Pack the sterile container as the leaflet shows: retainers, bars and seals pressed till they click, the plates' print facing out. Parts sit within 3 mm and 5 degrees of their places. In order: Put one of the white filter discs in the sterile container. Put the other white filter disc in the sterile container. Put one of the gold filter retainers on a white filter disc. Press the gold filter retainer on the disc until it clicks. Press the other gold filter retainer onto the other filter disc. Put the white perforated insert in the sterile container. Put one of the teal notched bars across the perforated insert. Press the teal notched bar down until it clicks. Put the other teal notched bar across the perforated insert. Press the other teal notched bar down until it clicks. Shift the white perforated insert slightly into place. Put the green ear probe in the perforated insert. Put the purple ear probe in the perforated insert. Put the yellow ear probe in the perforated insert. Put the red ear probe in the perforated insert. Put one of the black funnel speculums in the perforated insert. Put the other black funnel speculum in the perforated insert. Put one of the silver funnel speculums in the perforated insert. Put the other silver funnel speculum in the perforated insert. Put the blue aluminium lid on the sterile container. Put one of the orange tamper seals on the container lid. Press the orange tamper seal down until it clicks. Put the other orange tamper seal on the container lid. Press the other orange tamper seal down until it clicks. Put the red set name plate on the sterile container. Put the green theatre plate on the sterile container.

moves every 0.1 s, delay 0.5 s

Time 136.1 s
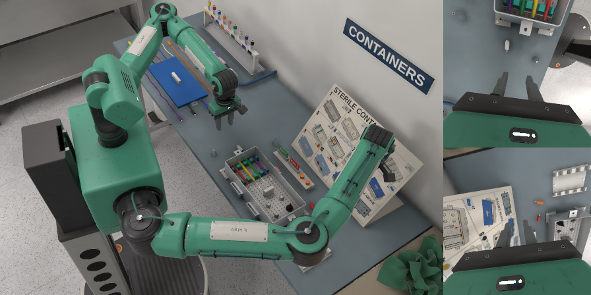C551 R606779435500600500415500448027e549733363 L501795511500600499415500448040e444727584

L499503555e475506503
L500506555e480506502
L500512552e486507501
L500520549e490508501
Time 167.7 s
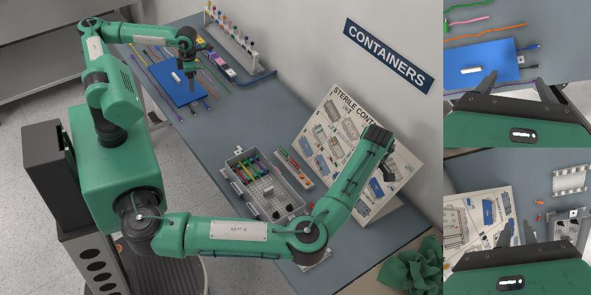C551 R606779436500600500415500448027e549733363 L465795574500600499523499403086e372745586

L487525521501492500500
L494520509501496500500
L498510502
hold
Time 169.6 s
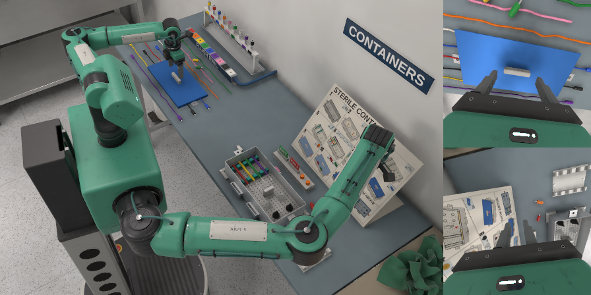C551 R606779436500600500415500448027e549733363 L448808605500600500552500414086e358751579

L499508499e505503502
L500504499
hold
L499500498500500501460
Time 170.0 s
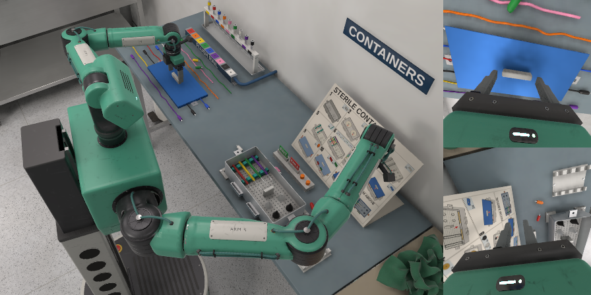C551 R606779436500600500415500448027e549733363 L448814605500600500552500414086e358750579

L499499499500500500460
L500499499500500500460
L500498499500500500490
L499498499500500500490
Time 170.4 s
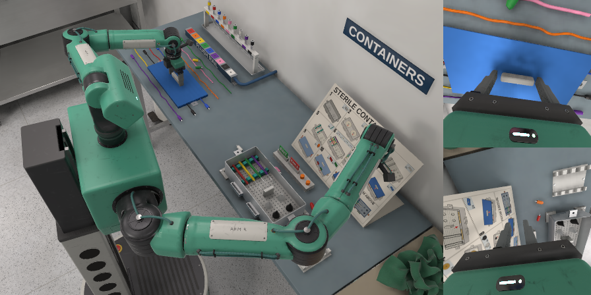C551 R606779436500600500415500448027e549733363 L448819605501600500552500414086e358751579

L499494499500500500490
L500488498
L501473496
L503460493
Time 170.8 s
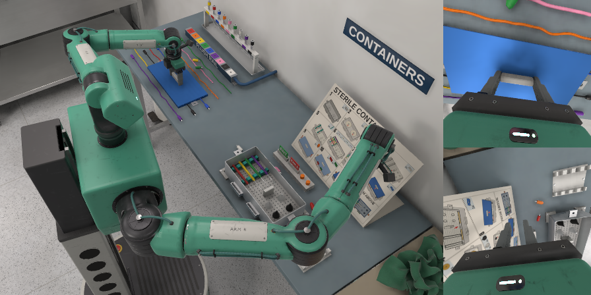C551 R606779436500600500415500448027e549733363 L448819605500600500552500414070e359751579

L508455485500504500500
L513459476500508500500
L517467470500515500500e515498508
L519476466500521500500
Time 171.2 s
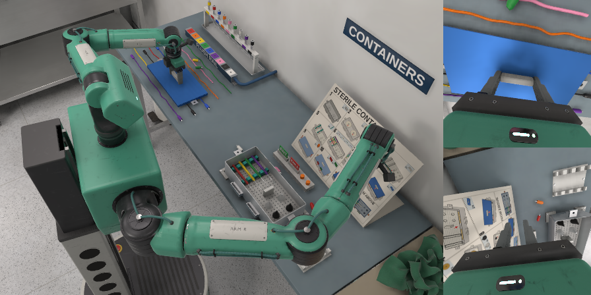C551 R606779436500600500415500448027e549733363 L448816605500600500552500414070e358751579

L521483464500523500500
L521489462500523500500
L522492461500523499500
L522495461500523499500
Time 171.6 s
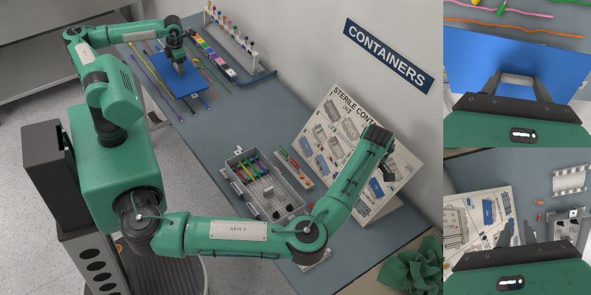C551 R606779436500600500415500448027e549733363 L452799597500600500545500410070e359750580

L522497461500524500500
L522497461500524500500
L522497461500523500500
L521498461500523500500
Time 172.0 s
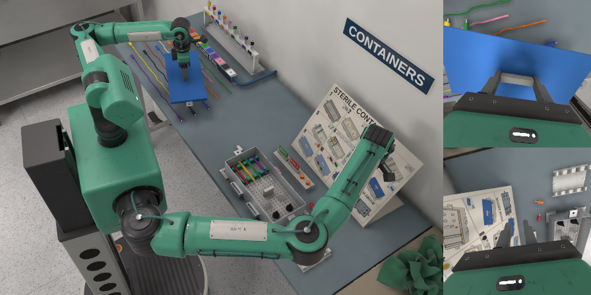C551 R606779436500600500415500448027e549733363 L461793582500600500512500401070e367747584

L522498461500523500500e540484508
L522498462500523500500e541483507
L522497462500523499500e544484504
L522498461499523500500e545485503
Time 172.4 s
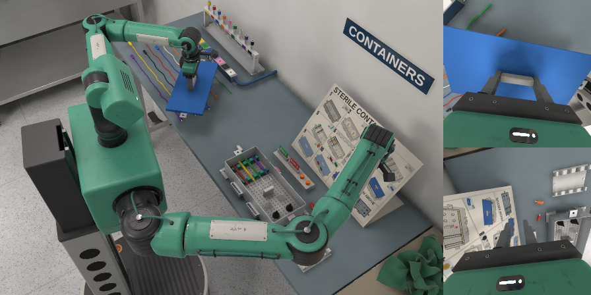C551 R606779436500600500415500448027e549733363 L471793566500600500476500403070e378742588

L522498461499523500500e548485500
L522498461500523500500
L522498461500523499500
L521498461500524500500
